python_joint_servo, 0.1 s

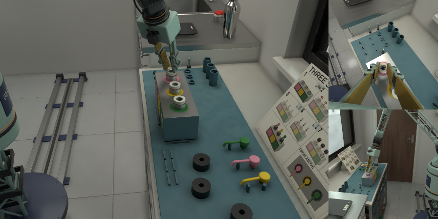R joints 17 40 119 72 21 -126, 765 -101 182, 31 26 -91, 65 -76 0, 29. Torso joints 224. Base. Camera 413 -1088 716, 26 77 -58, 95 -31 0
arm.servo_j([0.291, 0.705, 2.085, 1.257, 0.364, -2.200])
arm.gripper.move(0.029)
torso.move(0.224)
base.move(0.000, 0.000, 0.000)

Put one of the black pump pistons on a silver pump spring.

arm.servo_j([0.233, 0.690, 2.045, 1.049, 0.362, -1.994])
arm.gripper.move(0.024)
